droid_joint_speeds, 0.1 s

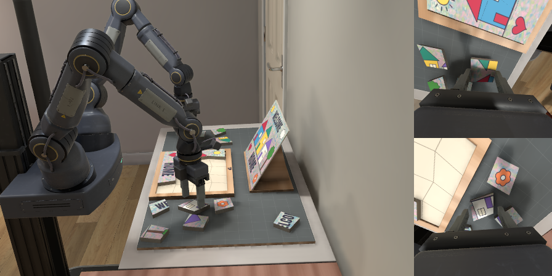R joints 8 33 4 106 -33 44 -17, 449 -248 47, 0 0 -100, 60 -80 0, 67. L joints 0 27 3 115 -33 44 -50, 407 205 70, 0 1 -100, -98 -21 0, 55. Torso joints 506. Base. Camera 535 -1330 697, -3 92 -39, 100 1 -6

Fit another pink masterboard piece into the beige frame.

[0.00, 0.00, 0.00, 0.00, 0.00, 0.00, 0.00, 0.39, -0.45, 0.47, 0.14, -0.44, 0.04, 0.13, 0.42, 0.52, 0.000, 0.000, 0.000, 0.00]
